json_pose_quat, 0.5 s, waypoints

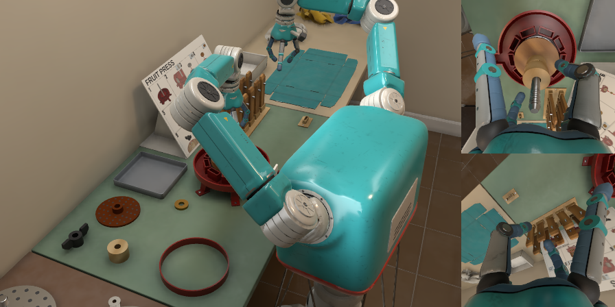R 440 -383 1069, 0 0 -100, 92 40 0, 32, tips 0 -23 123, 92 0 112, 0 23 123, -96 0 108. L 424 -44 989, -1 0 -100, 57 82 -1, 72, tips 0 42 123, 86 0 116, 0 -43 123, -89 0 115. Base. Camera -257 950 1760, 45 -67 -59, -83 -56 0
{"right": {"position": [0.440, -0.383, 1.069], "rotation": [0.000, 0.550, 0.835, 0.001], "gripper": 0.032, "thumb": [0.000, -0.023, 0.123], "index": [0.092, 0.000, 0.112], "middle": [0.000, 0.023, 0.123], "ring": [-0.096, 0.000, 0.108]}, "left": {"position": [0.424, -0.044, 0.989], "rotation": [0.003, -0.298, -0.955, 0.003], "gripper": 0.072, "thumb": [0.000, 0.042, 0.123], "index": [0.086, 0.000, 0.116], "middle": [0.000, -0.043, 0.123], "ring": [-0.089, 0.000, 0.115]}, "base": [0.000, 0.000, 0.000]}

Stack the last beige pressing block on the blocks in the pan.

{"right": {"rotation": [0.001, 0.550, 0.835, 0.000], "index": [0.096, 0.000, 0.108], "middle": [0.000, 0.023, 0.124]}, "left": {"position": [0.415, 0.079, 0.982], "rotation": [0.002, -0.310, -0.951, 0.004], "gripper": 0.075, "thumb": [0.000, 0.044, 0.123], "index": [0.096, 0.000, 0.109], "middle": [0.000, -0.045, 0.123], "ring": [-0.094, 0.000, 0.111]}}
